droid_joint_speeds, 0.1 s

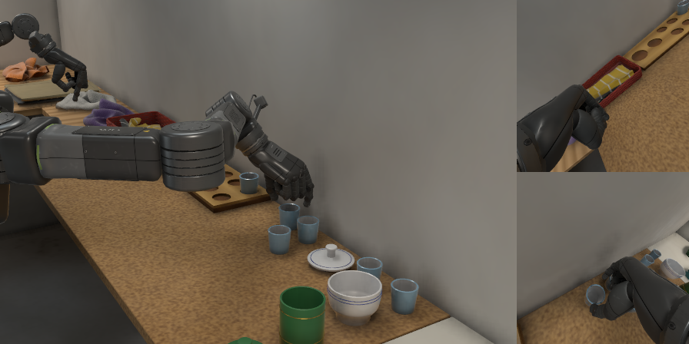R joints 108 65 -100 105 -128 88 -61, 564 -414 68, 26 8 -96, 31 -95 0, 37, tips 15 11 124, 15 82 126, 6 44 74, -10 40 66, -22 39 59. L joints 104 72 -78 95 100 -68 -1, 539 354 152, -5 -9 -99, -90 44 0, 0, tips 21 -44 81, 17 -48 125, 6 -43 74, -10 -40 66, -22 -39 60. Torso joints 166. Base. Camera -392 -1237 602, 68 65 -35, 69 -72 0

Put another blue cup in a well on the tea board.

[-0.02, -0.01, -0.01, -0.02, -0.01, -0.02, 0.01, 0.61, 0.000, 0.000, 0.000, 0.000, 0.000, 0.000, 0.000, 0.000, 0.000, 0.000, 0.000, 0.000, 0.000, 0.000, 0.000, 0.00, 0.00, 0.00, 0.00, 0.00, 0.00, 0.00, 1.00, 0.000, 0.000, 0.000, 0.000, 0.000, 0.000, 0.000, 0.000, 0.000, 0.000, 0.000, 0.000, 0.000, 0.000, 0.000, 0.000, 0.000, 0.000, 0.00]
